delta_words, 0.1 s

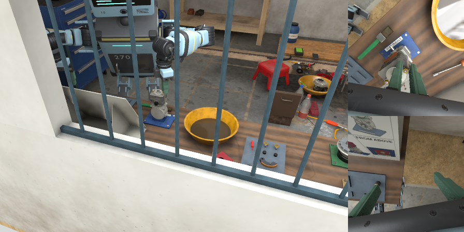R -551 679 1190, -1 100 1, -100 -1 0, 110. L -47 669 1095, 0 100 -1, 34 -1 -94, 15. Base. Camera 846, -1 60 80, 100 1 0

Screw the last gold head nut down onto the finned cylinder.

R right 0 L left 1 away 2 ccw 18 close 15
